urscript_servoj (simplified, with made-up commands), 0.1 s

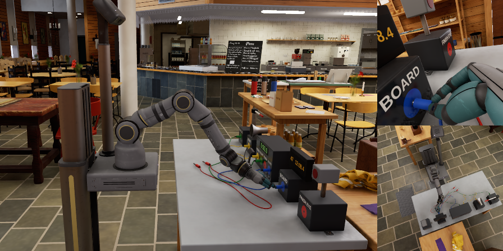R joints 7 53 2 94 53 -43 42, 647 -150 49, 86 -1 -50, -1 -100 0, 0, tips 12 34 103, 14 47 105, 5 38 53. Torso joints 525. Base. Camera 208 -1354 588, 7 97 -23, 100 -7 2
servoj([0.1211, 0.9269, 0.0269, 1.6486, 0.9217, -0.7525, 0.7324])
rq_move(255)
set_thumb([0.012, 0.034, 0.103])
set_index([0.014, 0.047, 0.105])
set_middle([0.005, 0.038, 0.053])
set_torso([0.525])
set_base([0.000, 0.000, 0.0000])

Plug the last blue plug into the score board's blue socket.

servoj([0.1139, 0.9584, 0.0287, 1.5822, 0.9465, -0.7345, 0.6951])
set_thumb([0.014, 0.040, 0.101])
set_index([0.015, 0.038, 0.102])
set_base([0.000, 0.000, 0.0002])
